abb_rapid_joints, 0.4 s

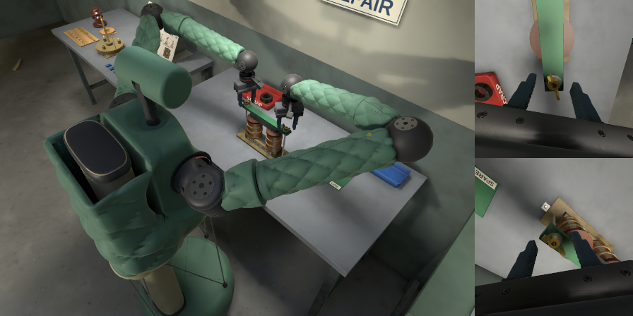R joints 119 40 -114 126 -75 74 26, 593 -99 205, 0 0 -100, -81 59 0, 56. L joints 113 48 -108 128 102 -80 -27, 588 146 205, 0 0 -100, -97 25 0, 56. Torso joints 602. Base. Camera -223 -705 1092, 45 51 -74, 74 -67 -1
T_ROB_R: MoveAbsJ [118.6,40.4,-113.8,126.5,-75.3,74.0,25.7], vmax, fine, tool0;
T_ROB_R: g_MoveTo 55.8;
T_ROB_L: MoveAbsJ [113.5,47.5,-108.1,128.4,101.8,-80.2,-27.4], vmax, fine, tool0;
T_ROB_L: g_MoveTo 55.8;
Set_torso [601.6];
Set_base [0.0,0.0,0.0];

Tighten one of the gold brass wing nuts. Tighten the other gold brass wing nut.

T_ROB_R: MoveAbsJ [122.2,41.4,-111.4,126.1,-70.4,77.1,24.2], vmax, fine, tool0;
T_ROB_L: MoveAbsJ [117.1,48.3,-105.7,128.1,106.8,-83.3,-28.4], vmax, fine, tool0;
Set_torso [600.8];
Set_base [0.1,0.1,0.0];
